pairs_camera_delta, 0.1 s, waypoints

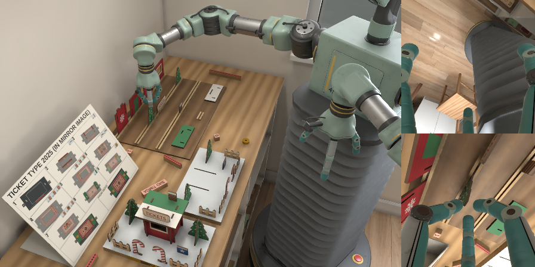R -201 -126 1531, 0 74 67, 94 22 -25, 19, tips 0 -18 146, 15 9 146, -15 9 147. L 344 55 1039, 0 74 67, -65 -51 56, 142, tips 0 82 147, 71 -41 147, -71 -41 147. Base. Camera 1053, 0 -74 -67

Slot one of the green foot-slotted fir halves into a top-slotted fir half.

R: position x=+0 y=+7 z=+7 grip=+1 thumb thumb_x=+0 thumb_y=+0 thumb_z=+1 index index_x=-1 index_y=+0 index_z=+0 middle middle_x=+0 middle_y=+0 middle_z=+0 | L: position x=+0 y=+0 z=+0 rotation rx=+0.0 ry=-0.1 rz=+0.1 | base forward=+0 left=+0 turn_left=+0.0
